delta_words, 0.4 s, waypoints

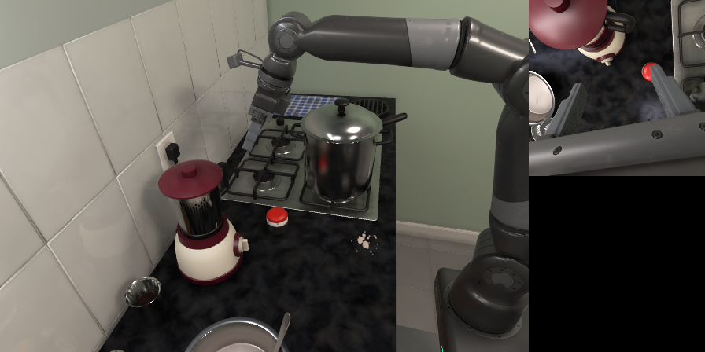R -53 371 663, -40 92 7, 18 1 98, 78. Camera 729, -4 59 81, 100 7 0

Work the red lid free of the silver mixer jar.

R left 116 down 17 near 51 tipaway 1 ccw 1 tipleft 6 close 3
